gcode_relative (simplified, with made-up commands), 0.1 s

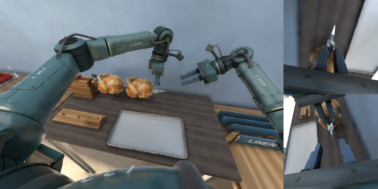R 569 -11 192, -12 81 -57, 99 14 0, 40. L 552 108 160, 1 0 -100, -99 -12 -1, 14. Base. Camera 108 29 477, 70 25 -67, 34 -94 0

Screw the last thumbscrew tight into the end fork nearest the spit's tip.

T2 G91 G1 X0.0 Y0.0 Z1.9 A0.0 B0.0 C0.0 S20.0
